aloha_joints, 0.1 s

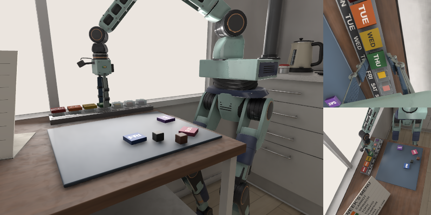R joints 36 52 -4 87 5 41 -30, 471 -345 60, 0 0 -100, -19 -98 0, 61. Torso joints 370. Base. Camera 868 475 235, -66 -72 -23, -74 68 0
[0.622, 0.907, -0.062, 1.516, 0.079, 0.723, -0.532, 0.44, 0.370, 0.000, 0.000, 0.000]

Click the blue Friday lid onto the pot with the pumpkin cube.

[0.622, 0.896, -0.063, 1.519, 0.078, 0.730, -0.532, 0.44, 0.370, 0.000, 0.000, 0.000]
